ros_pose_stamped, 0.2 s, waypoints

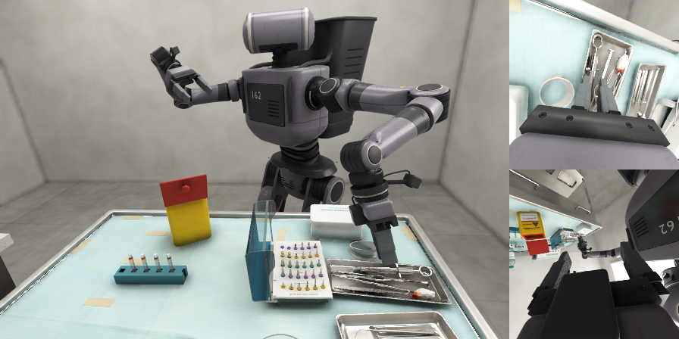R 374 -85 324, -26 74 -62, -96 -24 12, 94. L 350 633 44, -1 36 -93, 67 70 26, 17. Camera 820 861 435, -53 -76 -37, -80 60 -7
right_pose: {position: {x: 0.3736, y: -0.0851, z: 0.3238}, orientation: {x: -0.694, y: 0.573, z: 0.374, w: 0.223}}
right_gripper: {position: 0.0940}
left_pose: {position: {x: 0.3496, y: 0.6330, z: 0.0441}, orientation: {x: -0.350, y: -0.919, z: -0.167, w: 0.069}}
left_gripper: {position: 0.0167}

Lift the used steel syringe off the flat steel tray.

right_pose: {position: {x: 0.3735, y: -0.0851, z: 0.3238}, orientation: {x: -0.694, y: 0.573, z: 0.374, w: 0.223}}
left_pose: {position: {x: 0.3493, y: 0.6371, z: 0.0371}, orientation: {x: -0.350, y: -0.919, z: -0.168, w: 0.069}}
left_gripper: {position: 0.0171}
